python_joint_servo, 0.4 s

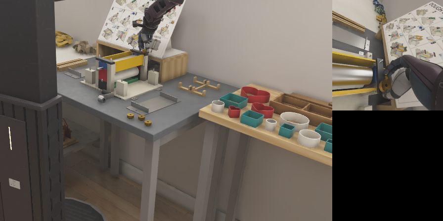R joints 74 51 -111 96 54 -24 28, 500 -167 971, -1 -1 -100, 78 63 -1, 33, tips -2 12 103, 20 57 105, 5 57 105, -8 33 56, -18 32 50. Torso joints 855. Base. Camera -1019 -839 1415, 86 30 -40, 37 -93 8
arm.servo_j([1.286, 0.891, -1.937, 1.679, 0.942, -0.419, 0.496])
arm.gripper.move(0.033)
arm.move_thumb(-0.002, 0.012, 0.103)
arm.move_index(0.020, 0.057, 0.105)
arm.move_middle(0.005, 0.057, 0.105)
arm.move_ring(-0.008, 0.033, 0.056)
arm.move_little(-0.018, 0.032, 0.050)
torso.move(0.855)
base.move(0.000, 0.000, 0.000)

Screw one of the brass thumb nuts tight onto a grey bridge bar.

arm.servo_j([1.282, 0.995, -1.959, 1.761, 0.905, -0.387, 0.496])
arm.gripper.move(0.023)
arm.move_thumb(0.014, 0.022, 0.105)
arm.move_middle(0.005, 0.058, 0.105)
arm.move_ring(-0.008, 0.034, 0.055)
arm.move_little(-0.017, 0.033, 0.049)
torso.move(0.854)
base.move(0.000, 0.001, 0.002)
